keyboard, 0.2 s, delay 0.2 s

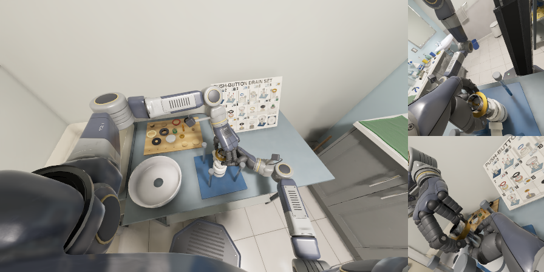R 81 526 288, -97 14 -20, -20 0 98, 14, tips 14 27 124, 16 66 125, 7 45 63, -10 43 56, -22 42 51. L 74 484 286, -1 100 1, -58 -1 81, 56, tips 15 -12 124, 24 -83 125, 6 -82 125, -10 -43 56, -22 -42 51. Base. Head 13 52. Camera 664, 0 79 62, 100 0 0

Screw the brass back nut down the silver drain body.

R> x14 L> q17 ring 0 1 4 little 0 1 4
